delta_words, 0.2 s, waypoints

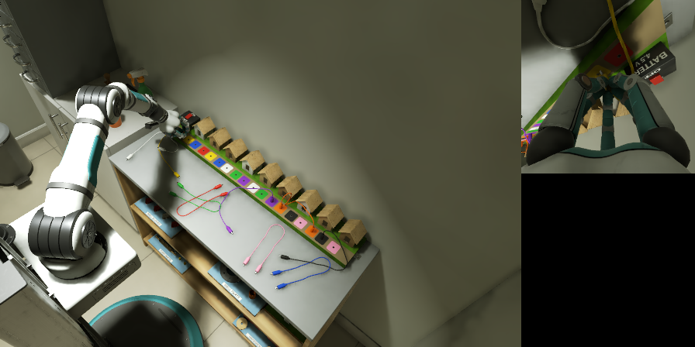R -284 1128 1172, 42 84 34, 66 -54 52, 11, tips 0 -13 147, 13 -4 147, 8 11 147, -9 11 147, -13 -4 147. Base. Camera 1203, 4 77 64, 100 -6 0

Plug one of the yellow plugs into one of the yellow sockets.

R right 5 down 1 near 2 tipaway 1 close 11t500499499i500500500m492500498r507498497l500500500
